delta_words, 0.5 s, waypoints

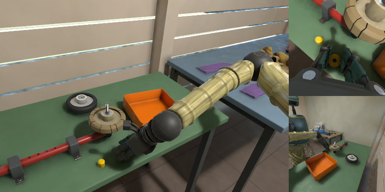R -25 585 542, -54 79 30, 48 0 88, 35. Camera 628, 5 54 84, 100 -9 0

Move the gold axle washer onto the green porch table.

R right 1 down 15 close 9
